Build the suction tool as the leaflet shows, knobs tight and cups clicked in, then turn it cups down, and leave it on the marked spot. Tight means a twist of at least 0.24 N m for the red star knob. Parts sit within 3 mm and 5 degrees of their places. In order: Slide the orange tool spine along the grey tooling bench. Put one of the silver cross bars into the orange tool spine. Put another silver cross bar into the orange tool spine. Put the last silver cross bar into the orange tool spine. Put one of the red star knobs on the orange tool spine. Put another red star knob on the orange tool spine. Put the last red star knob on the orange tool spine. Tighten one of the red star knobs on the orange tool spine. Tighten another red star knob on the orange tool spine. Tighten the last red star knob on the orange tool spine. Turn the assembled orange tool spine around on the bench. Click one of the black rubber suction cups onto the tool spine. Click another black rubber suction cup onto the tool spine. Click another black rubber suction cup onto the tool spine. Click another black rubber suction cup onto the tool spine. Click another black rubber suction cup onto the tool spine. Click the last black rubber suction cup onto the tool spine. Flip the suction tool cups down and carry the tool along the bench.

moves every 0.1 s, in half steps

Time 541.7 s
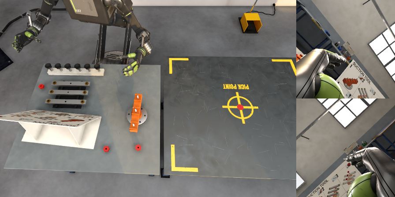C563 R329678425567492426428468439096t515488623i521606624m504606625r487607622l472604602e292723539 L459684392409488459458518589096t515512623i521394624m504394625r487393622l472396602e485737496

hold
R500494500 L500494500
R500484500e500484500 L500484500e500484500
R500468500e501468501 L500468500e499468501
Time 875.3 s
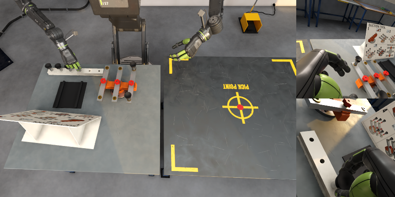C563 R381727422501600500554500416026t515525625i524566626m506565626r490540566l479539560e315648489 L527671399420557518521499598044t515483624i524424625m507424625r490460566l479461560e582636487

Rt501511498i499491498m500496498r500500498l500500498
Rt501517496i499490497m500495497r500500497l501500497
hold
Rt501514496i499490497m500494497r500500497l501501497
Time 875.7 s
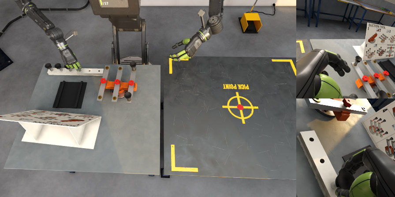C563 R381727422501600500554500416022t515527624i524564626m506565625r490540563l479539557e315648489 L527671399420557518521499598044t515483624i524424625m507424625r490460566l479461560e582636487

R500496500r500500497
R500488500l500500498
R500464500m499494498r500500497l500500498
R500438500
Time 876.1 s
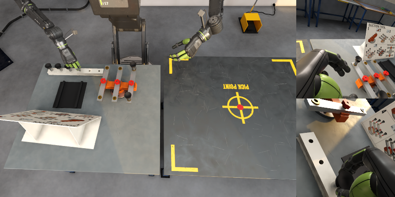C563 R381724421501600500554500416022t515527624i525564626m507564624r490540560l479540554e315647489 L527671399420557518521499598044t515483624i524424625m507424625r490460566l479461560e582636487

R501416493r500501497l500501498
R508406483500498500500
R535422467500492500500
R565446454500488500500t502514497m500494498r499501499l500501498
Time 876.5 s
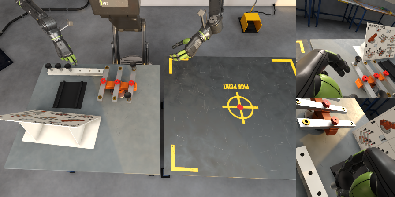C563 R385706418500600499556500417022t515527624i525563625m506564625r490541557l479541552e314645488 L527670399420557518521499598044t515483624i524424625m507424625r490460566l479461560e582636487

R578468442499486499500t502516496i498490497m500493498e525558401
R577482433499486499500e538556394
R577488430497486500500r500501499e549552394
R579492432497486500500t502513497i498491498m500494498e556542398
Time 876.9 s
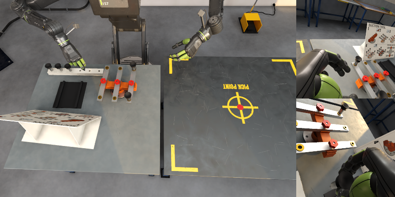C563 R402701403500600499565499424021t515528624i524563625m506564625r490542557l478542551e322657465 L527671399420557518521499598044t515483624i524424625m507424625r490460566l479461560e582636487

R579490432497486500500t503515496i498490497m500493497r500502499
R577490433497486500500t503518495i498489497m500492497
R576488432496486499500t503520494i498488496m499491496
R576490432496486499500
